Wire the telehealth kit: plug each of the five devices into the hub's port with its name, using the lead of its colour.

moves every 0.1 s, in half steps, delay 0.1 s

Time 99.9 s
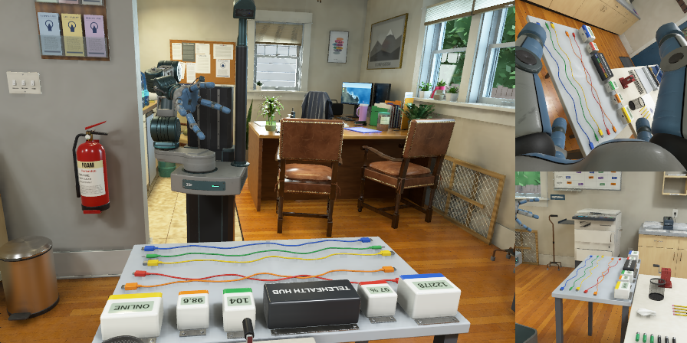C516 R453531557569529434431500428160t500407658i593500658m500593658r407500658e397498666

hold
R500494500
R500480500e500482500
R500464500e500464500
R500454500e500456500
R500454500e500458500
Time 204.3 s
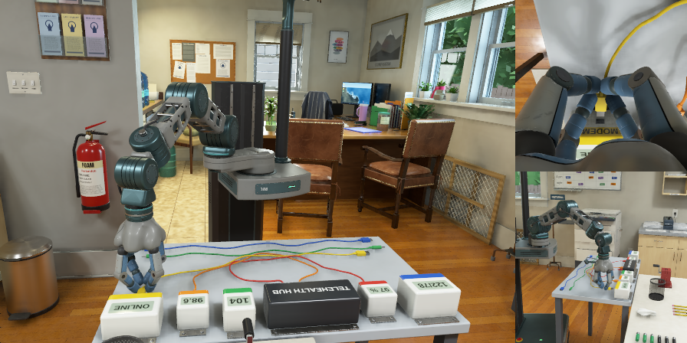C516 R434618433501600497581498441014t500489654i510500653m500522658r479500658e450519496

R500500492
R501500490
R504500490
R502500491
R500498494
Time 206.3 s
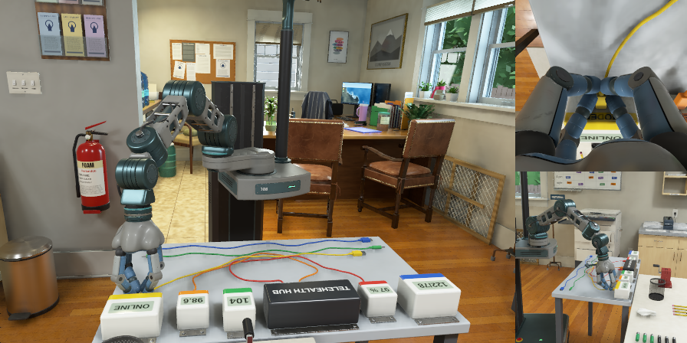C516 R435619428503598480581486443014t500489654i510500653m500522658r480500658e448517500

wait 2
Rt500502499i496500498r517500491
R501500499500500500500t500497501i502500501m500489495r510500495
R501500501t500489503i512500504m500499498r500500498
Rt500485503i517500504m500505499r494500499
R500500503i518500505m500505499r494500499
R500500503i516500504r494500499
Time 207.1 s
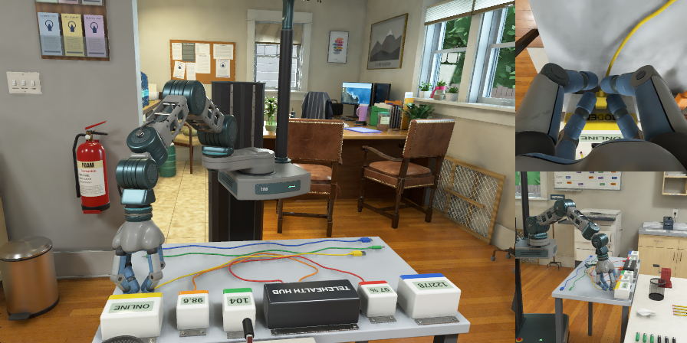C516 R435619428503598480581486443026t500479656i516500654m500524658r477500658e448516500

Ri506500502r497500500
R500496503i501500500r499500500
R499490504i498500499r501500500
R499482507t500497500i501500499m500503500r498500500
R503470514497494503500i501500500
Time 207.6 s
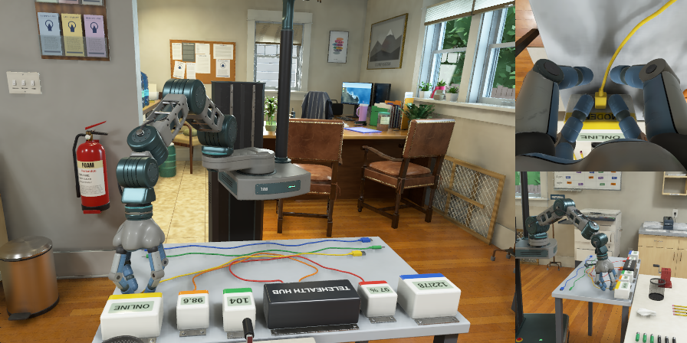C516 R434617429503598480581486443036t500473657i528500657m500528657r472500657e447515501

R512460522496488504500m500502500
R540460534493480507500e519456547
R570470540492474509500
R590480544491472510500
R599488542489472509500
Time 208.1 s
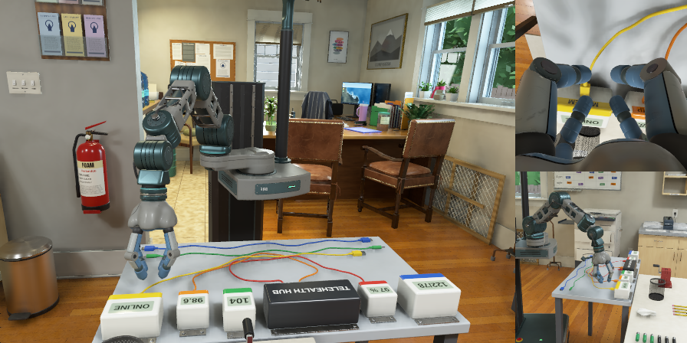C516 R443609435501597475588487455041t500470657i530500657m500530657r470500657e452505510

R599492542489472509500
R599494542491472510500
R602494542491472510500
R601494541491472510500
R599494542491472510500e544484538
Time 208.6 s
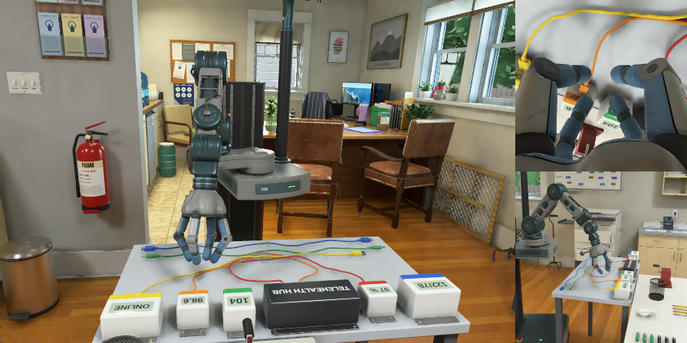C516 R472606448500593464598494484041t500470657i530500657m500530657r470500657e467494523

R599494542491472510500
R598496544489472509500
R599500542492472509500
R599502542499470507500
R599502542506470508500
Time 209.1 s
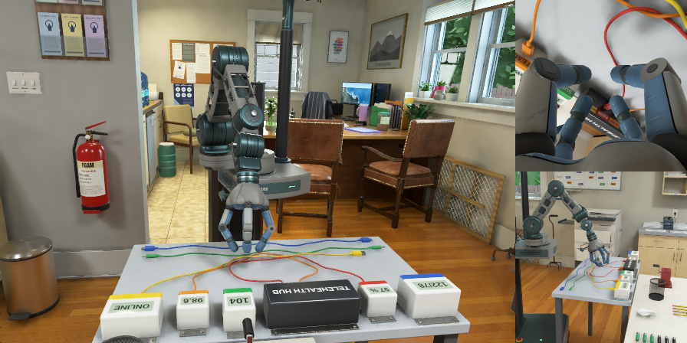C516 R496605458502590456600502508041t500470657i530500657m500530657r470500657e477491529

R598504541513470509500
R599506542517470508500
R599508542517470508500
R597510543517470508500e548510487
R598512541517470508500e550516487
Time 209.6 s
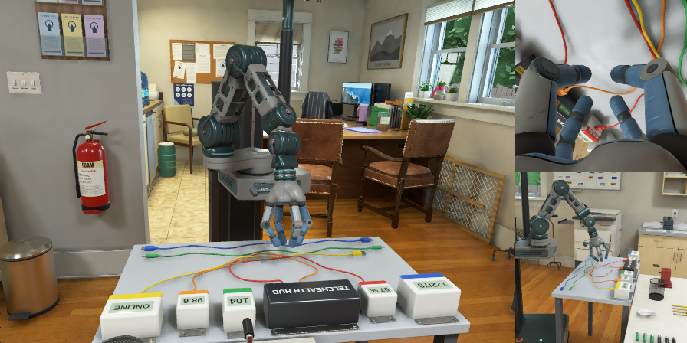C516 R526607472506595469592507538041t500470657i530500657m500530657r470500657e492491528

R597510543519470509500
R598510544519470509500
R598512541517470508500
R598512541519470506500
R591510540519472506500
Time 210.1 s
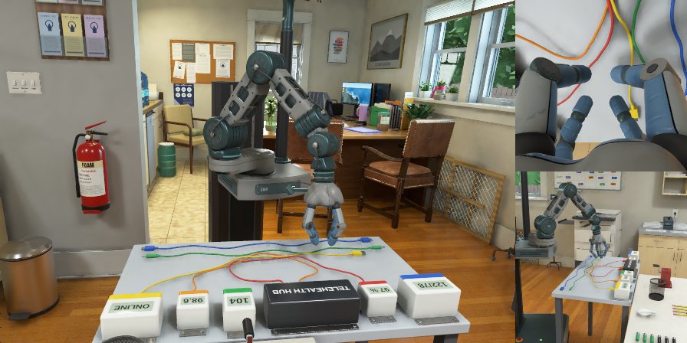C516 R550610483504599485579506561041t500470657i530500657m500530657r470500657e506495524

R578514533514476505500
R561518526510480504500
R536526517509484502500e535528486
R517532508507488504500e523530486
R506522503e512518492
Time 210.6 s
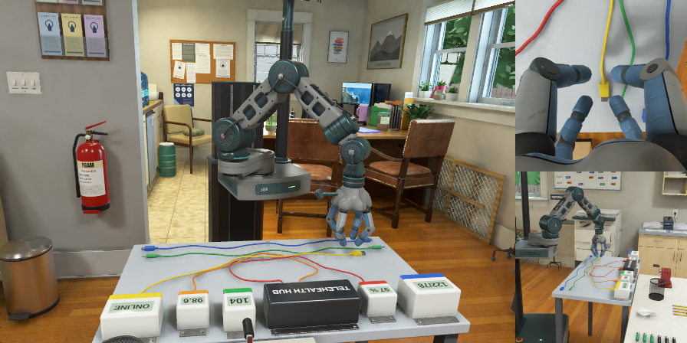C516 R568615492500600499563501578041t500470657i530500657m500530657r470500657e522503519

R501508501e506506497
R500502500501500499500
hold
hold
R497512500
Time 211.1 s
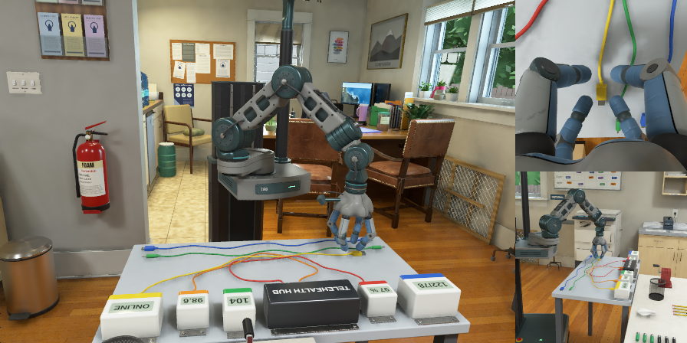C516 R569617492500600500561500579041t500470657i530500657m500530657r470500657e522504518

R494526500499500499500
R496532499
R499526501
R500516500
R500508500t500505500i494500500m500494500r505500500
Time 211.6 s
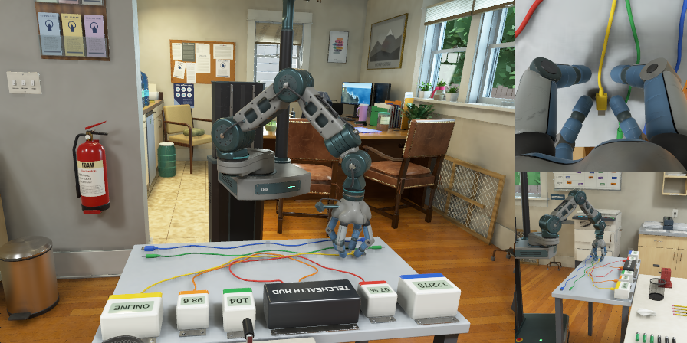C516 R568623492500600500561500579041t500470657i530500657m500530657r470500657e524506517

Rt500511500i488500500m500488500r511500500
R501504499t500511500i488500500m500488500r511500500
R501504499t500501500i498500500m500498500r501500500
Rt500499499i497500497m500496497r504500497
Rt500502497i493500495m500490494r510500494
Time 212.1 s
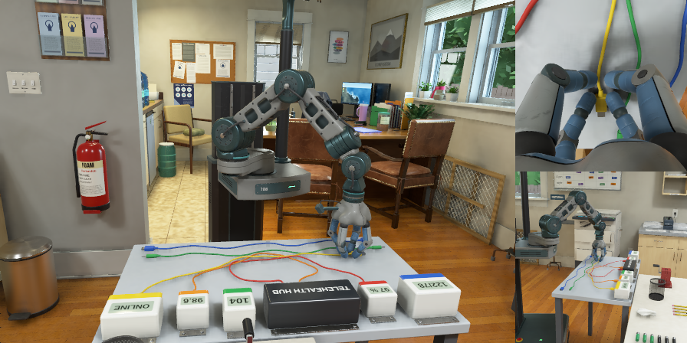C516 R568624492500600500561500579023t500480657i519500658m500522658r477500658e524507517

Rt500507496i489500494m500486493r514500493
Rm500487494
Rt500503499
R500494500i499500499m500488494
R499488501
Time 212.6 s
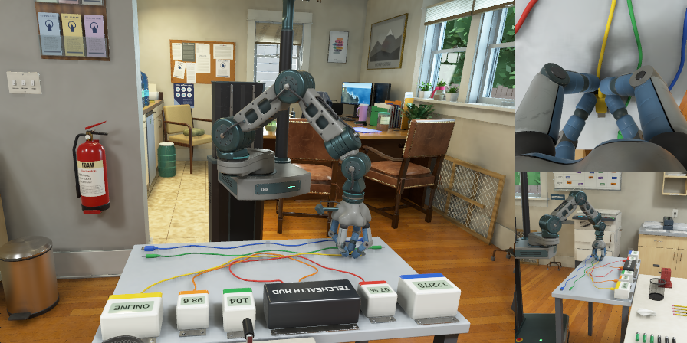C516 R568624492501600500561500579017t500485653i510500651m500521656r478500656e524507517

R497478500t500501500i498500500m500486494r514500494
R494474500i498500500
R490474499t500501500
R490478499t500501500
R493486499t500502500
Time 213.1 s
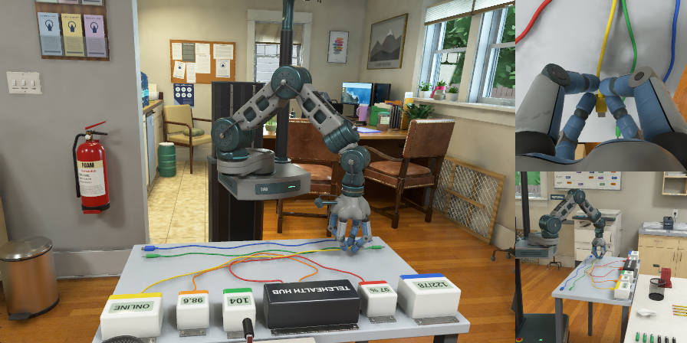C516 R567619492500600500561500579016t500485653i509500652m500521656r478500656e522504518

Ri498500500m500486494r515500494
Ri498500499
Rt500502499m500485493
Ri497500499m500484493r516500493
hold
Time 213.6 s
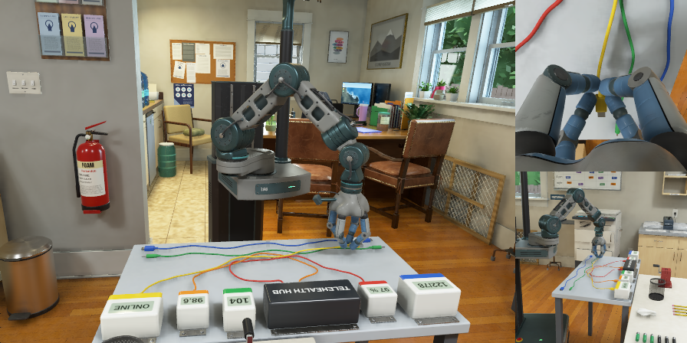C516 R566617492500600500561500579015t500486654i508500652m500521657r478500657e520503518

Ri498500499
hold
Rt500496502i507500503m500494498r507500498
Rt500495503i508500504m500495499r505500499
Rt500496502m500495498r505500498
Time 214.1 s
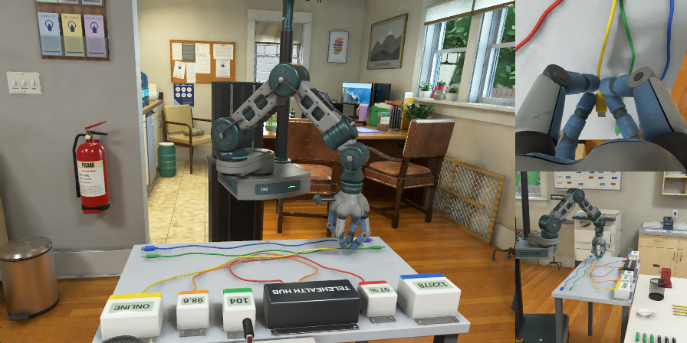C516 R566617492500600500561500579018t500484655i511500653m500521658r477500658e520503518

Rt500501499i499500499m500489495r511500495
Rt500506497i491500495m500484492r517500492
Rt500506497m500484492
Ri494500497
Rt500499500i500500501m500488494r512500494
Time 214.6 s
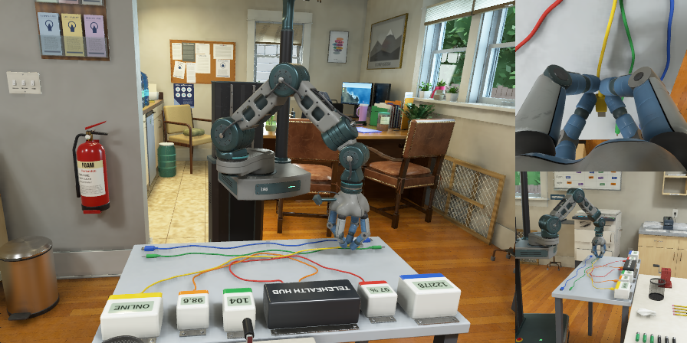C516 R566617492500600500561500579015t500487654i509500652m500521657r478500658e520503518

Rt500495503i508500504m500495498r505500498
R499500499500502500500
R497494497499508499500t500498501i503500501m500492497r508500497
R491488495497516497500t500504498i494500497m500486494r515500494
R487482493497526494500t500506497i491500495m500484492r517500492
R484478494498532493500
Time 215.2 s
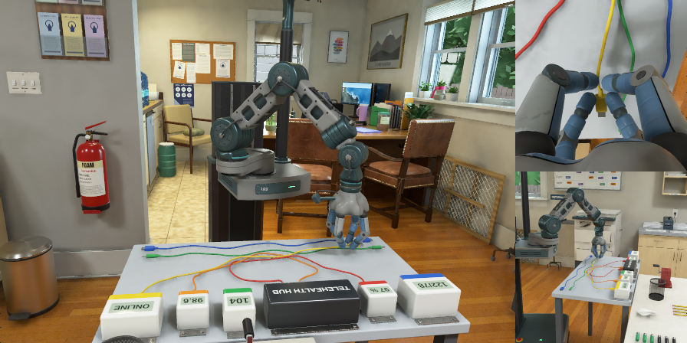C516 R565616491501600499566500575018t500484655i513500654m500521657r477500658e519502519

R483478492497534492500i496500498
R483476492495536493500t500499500i501500501m500489495r512500495
R481476491495536493500t500494502i508500504m500496498r505500498
R481476491495536493500t500495502
R481476491497536492500t500499501i503500501m500492497r508500496
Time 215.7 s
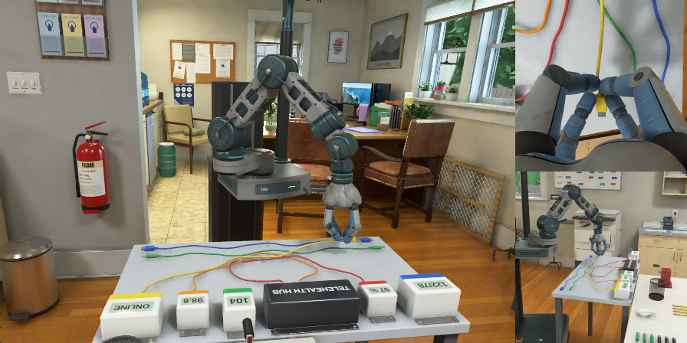C516 R561610489507600494586497550017t500485655i511500653m500521657r477500658e511497522

R483476492497536492500t500504498i494500497m500486494r514500493
R478478491495536493500t500506497i490500495m500483492r517500492
R480480490495536493500i492500496
R478480491497536492500i496500498
R477480490497536492500t500499501i502500501m500489495r512500495e470494518
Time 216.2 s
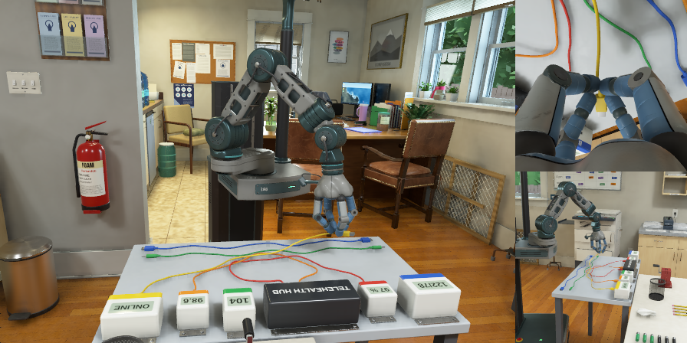C516 R556604486511598487598491518015t500487653i509500652m500520657r478500657e504492526

R476482491495536493500t500495503i508500504m500496498r505500498
R477484490495536493500
R477486490495534493500t500498501i502500501m500492497r509500497
R471488490495534493500t500504498i494500497m500486494r514500494
R458486486495534493500t500506497i490500495m500484492r517500492
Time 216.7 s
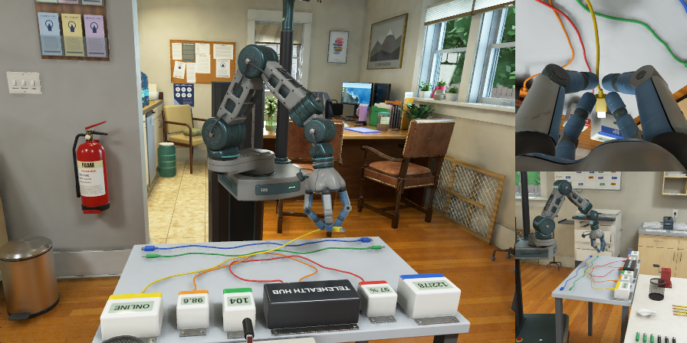C516 R549599483513597478597483482019t500483656i514500655m500521657r477500658e495490531

R444486481493534493500i492500496
R423494475488532495500i496500498
R407502469484528496500t500499501i502500501m500490496r512500495
R400508467484528496500t500495503i508500504m500496499r505500498
R401514466487526496500t500495502i507500503
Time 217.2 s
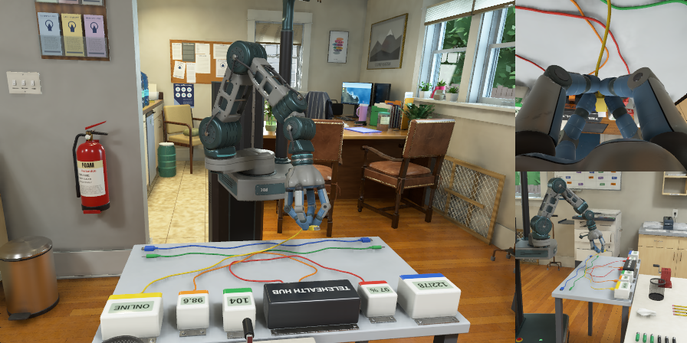C516 R532597477510594467588476459015t500486654i509500652m500520657r477500658e487487535

R409524457497522500500t500498500i502500501m500492497r509500496
R421536447509516502500t500504497i494500496m500486493r515500493
R445548436521508503500t500506497i491500495m500484492r517500492e497536429
R465554432531504504500
R478550439528502504500i496500498
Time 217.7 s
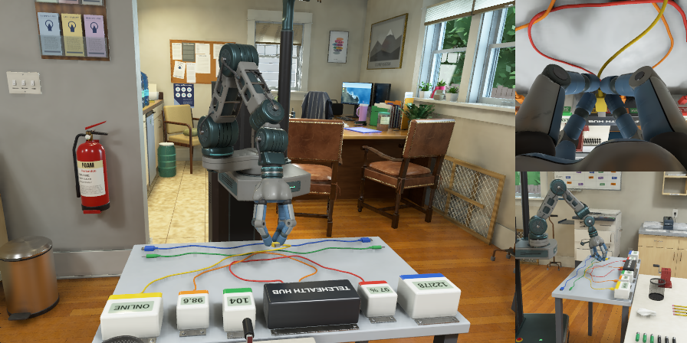C516 R509607462504596471579480442015t500486654i509500652m500520657r478500658e483494522

R491542445524500503500t500499501i502500501m500490495r512500495
R497532453521500503500t500495503i508500504m500496499r505500498
R500526456517500502500m500496498
R502520459516500501500t500498500i502500501m500492496r509500496
R501514466513502501500t500504498i494500497m500486494r515500494
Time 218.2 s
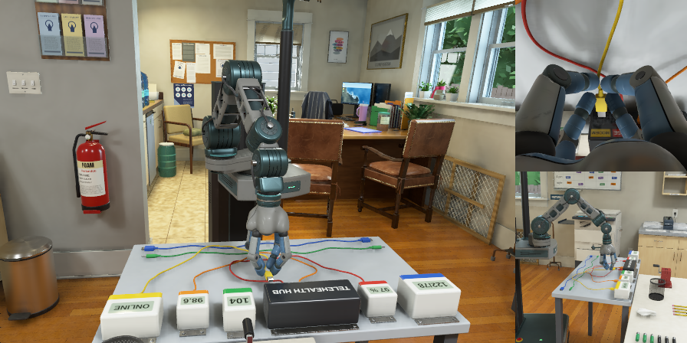C516 R507616450501600491579494440019t500483656i514500655m500521658r477500658e486503506

R501508479507500501500t500506497i490500495m500484492r517500492
R501502493i493500496
Ri496500498
Rt500499501i502500501m500490496r512500495
Rt500495503i508500504m500496499r505500498
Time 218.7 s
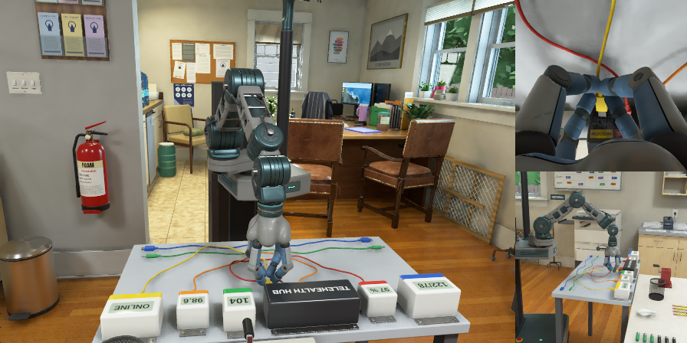C516 R507618445500600497579498439014t500487654i509500652m500520657r477500658e488508500

Rt500495502
Rt500499500i502500501m500492497r509500496
Rt500504497i493500496m500486493r515500492
Rt500506497i490500495m500484492r517500492
Ri493500496
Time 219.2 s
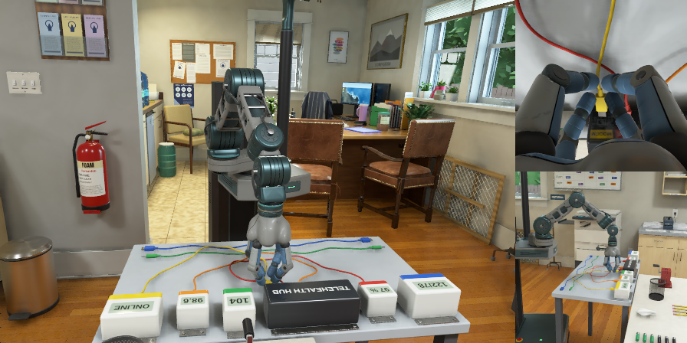C516 R507618445500600497579498439017t500484655i513500654m500520657r477500658e488507500

hold
Rt500496502i505500503m500494498r508500497
Rt500494503i508500504m500497499r505500498
hold
Rt500501499i499500499m500490495r511500495
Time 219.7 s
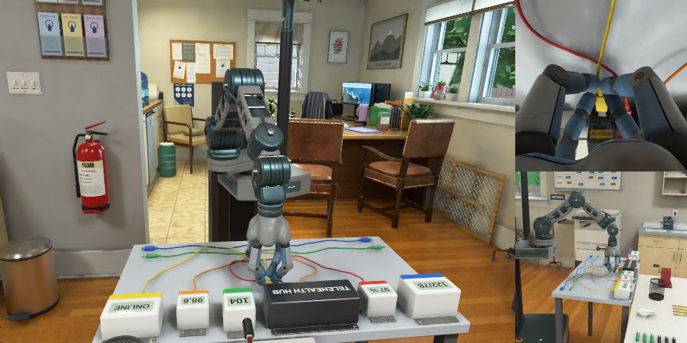C516 R507618445500600497579498439019t500482656i514500655m500521658r477500658e488507500

Rt500507497i491500495m500485492r517500492
R501500496m500485492r517500492
R501502487500502500500i494500497
R502504480t500501499i498500499m500491496r511500495
R502502483500502500500t500496502i506500504m500503502r495500503
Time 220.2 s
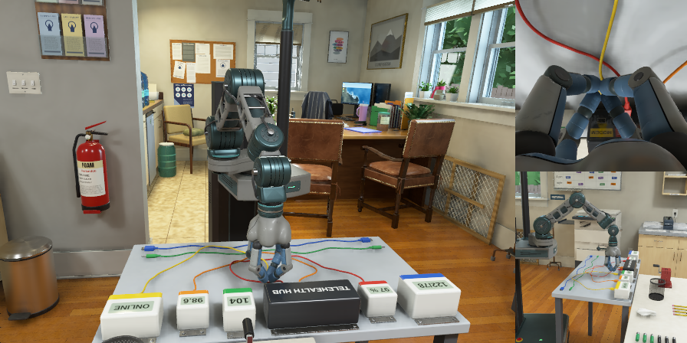C516 R507618444500600497579498439006t500487654i509500652m500512653r489500653e488508499

R502500489t500495504i508500506m500506504r493500505
R502498491t500496502i506500503m500504502r495500503
R501500493t500499501i503500502m500503502r497500502
R500500494t500502499i497500499m500498499r502500499
R501498493497500500500t500506497i491500496m500492496r508500496
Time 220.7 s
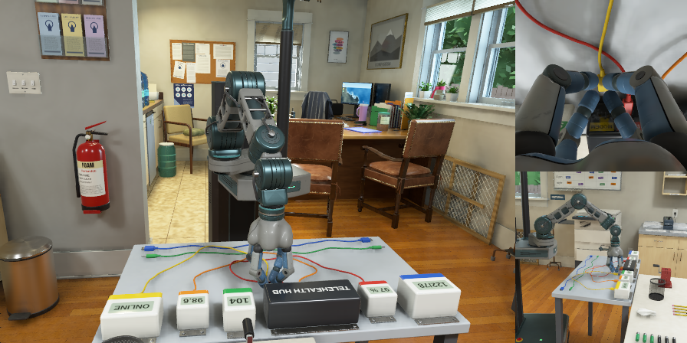C516 R508618441500600497578498438015t500482657i516500656m500517656r483500656e489510497

R501498490493500499500t500500501i501500501m500500501r500500501
R501500490489500498500t500499500i501500500m500500501r500500501
R500500492487500499500t500502499i495500498m500495498r505500498
R501500490487500499500t500499500i501500500m500501500r499500500
R502502489487500499500t500502500i497500499m500497499r503500499
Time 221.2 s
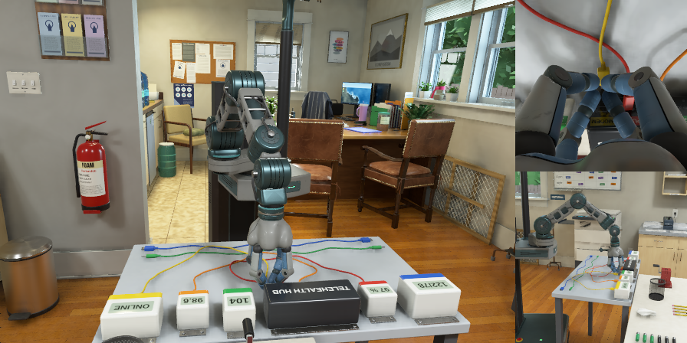C516 R508618438501599489578492438008t500486655i511500655m500513655r488500655e488509499

R502502489487500499500t500505498i493500496m500493496r507500496
R502500489489500498500t500507497i490500495m500490495r510500495
R500500494493500499500t500497502i506500503m500504503r495500503
R499500504496500499500m500505503
R499500510m500506503
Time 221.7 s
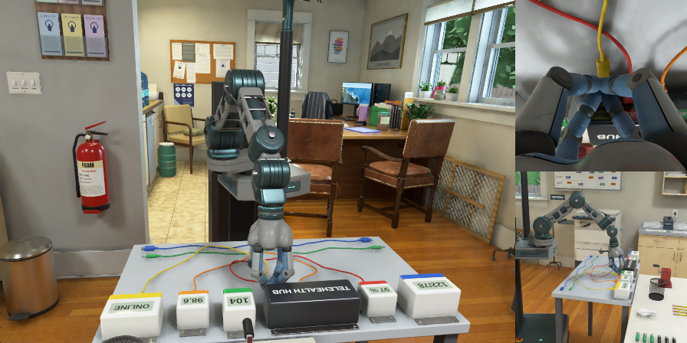C516 R508618435502598480578486440008t500486656i512500656m500513656r488500656e488508500

R499502513m500503501
R498500511e493502510
hold
Rm500499500
hold
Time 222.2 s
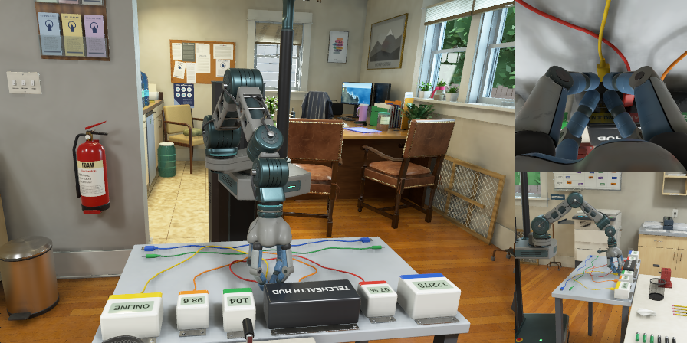C516 R508618438503598479578485439014t500484657i516500657m500517658r484500658e487508502

hold
R504504501490496499500
R507508501482492499500
R504512501487494499500
R500512500496500499500
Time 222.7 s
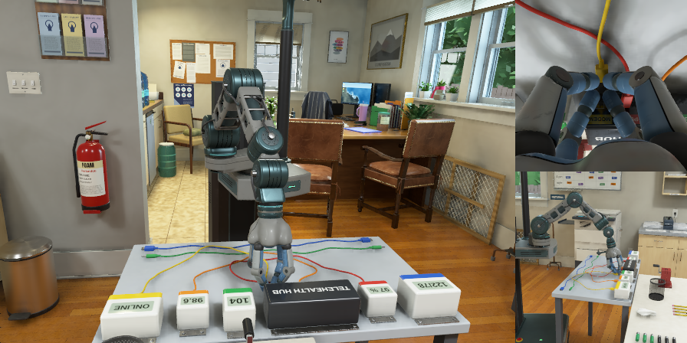C516 R509619437504596473580481443013t500484657i516500658m500516658r484500658e487507504

R487510499500508500500
R476506500500516500500
R466506501500522500500
R463504502500524500500
R465504503500522500500i504500502
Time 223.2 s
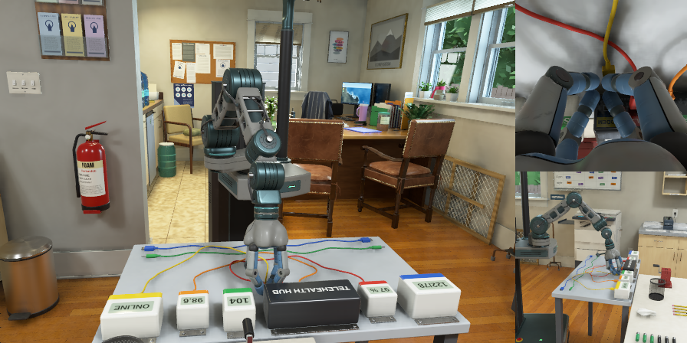C516 R505621437502596471574479436013t500484657i514500656m500516658r484500658e486507504

R467500500500522500500
R467498500500522500500i501500500
R467500500501522501500
R469500501501522501500
R475498501499520501500
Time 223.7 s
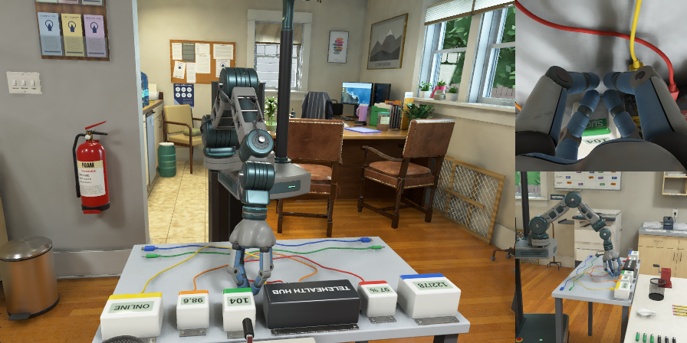C516 R495621438496596471559480422013t500484657i517500658m500516658r484500658e484507504

R483492501
R496486502500504500500t500494500i505500500m500506500r494500500
R502486507504500498500t500486500i513500500m500514500r486500500
R503490511510500498500
R505494515517500496500
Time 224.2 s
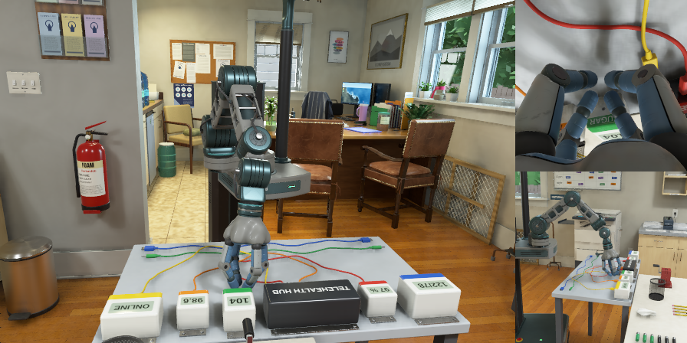C516 R492619438493596473552480417025t500477657i522500657m500522658r479500658e483505505

R506494517521500495500
R505494518522500493500
R504494520524500492500
R505496518522500493500
R503498514520500496500
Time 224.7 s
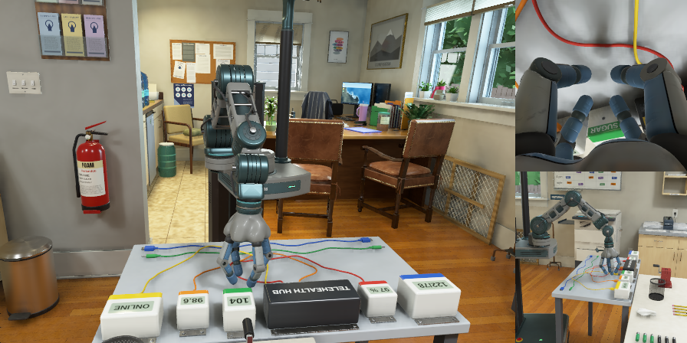C516 R493617444498600491551493414041t500470657i530500657m500530658r470500658e481505503

R502500510513500498500
hold
hold
hold
R513502512500496500500t500505500i495500500m500495500r505500500
